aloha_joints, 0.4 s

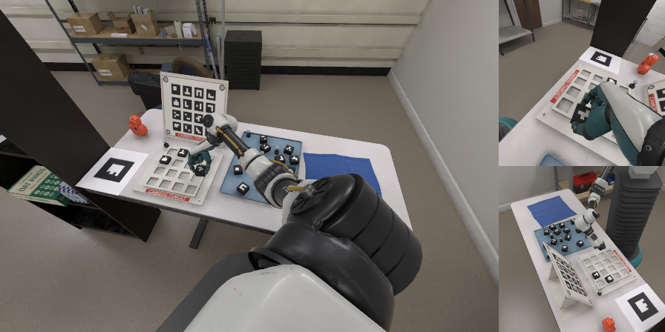R joints 28 27 71 65 -84 -32, 508 -306 92, -23 35 -91, 84 54 0, 21, tips 15 22 124, 15 71 125, 7 45 63, -10 42 56, -22 42 51. Torso joints 415. Base. Head -50 51. Camera 44 -63 732, 40 -48 -78, -77 -64 0
[0.486, 0.475, 1.232, 1.131, -1.474, -0.555, 0.22, 0.015, 0.022, 0.124, 0.015, 0.071, 0.125, 0.007, 0.045, 0.063, -0.010, 0.042, 0.056, -0.022, 0.042, 0.051, 0.415, 0.000, 0.000, 0.000, -0.874, 0.891]

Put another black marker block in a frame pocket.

[0.537, 0.383, 1.075, 1.018, -1.329, -0.567, 0.06, 0.017, 0.040, 0.120, 0.017, 0.053, 0.121, 0.007, 0.045, 0.063, -0.011, 0.042, 0.056, -0.022, 0.042, 0.051, 0.415, 0.000, 0.000, 0.000, -0.874, 0.891]
